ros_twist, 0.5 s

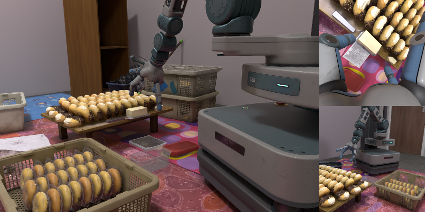R 327 -564 264, 20 -54 -82, -94 -34 0, 104, tips 0 -62 157, 124 0 139, 0 62 157, -124 0 138. Camera 658 589 476, -32 -92 -23, -94 33 -1

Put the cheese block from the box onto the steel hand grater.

finished: true
